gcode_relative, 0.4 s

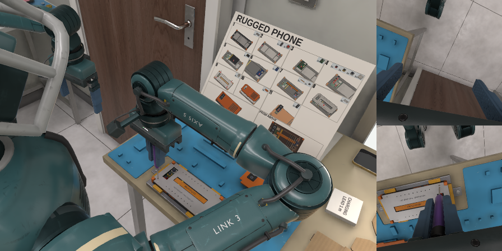R 323 -37 955, 0 0 -100, -2 100 0, 14. L 306 231 982, 0 1 -100, -18 98 1, 110. Base. Camera 15 -400 1495, 55 49 -68, 68 -73 3

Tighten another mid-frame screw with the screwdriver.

T1 G91 G1 X-0.1 Y0.0 Z-0.1 A-0.4 B0.2 C44.5 S0.0
